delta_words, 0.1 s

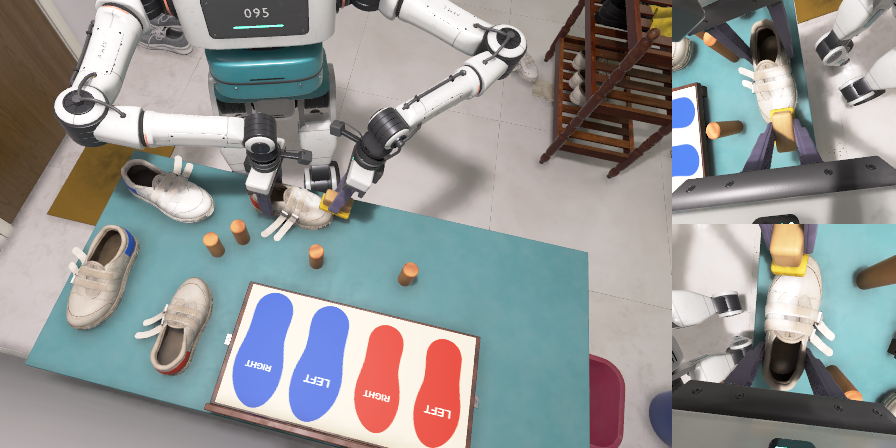R -123 927 483, -1 100 0, -24 0 -97, 68. L 32 897 461, -34 93 -12, 23 21 95, 33. Base. Camera 961, 3 91 41, 100 -3 0

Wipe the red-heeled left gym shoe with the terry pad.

R near 1 ccw 1 tipright 1 close 10 L left 14 up 1 near 5 tipaway 6 tipright 2 close 33 B500500500
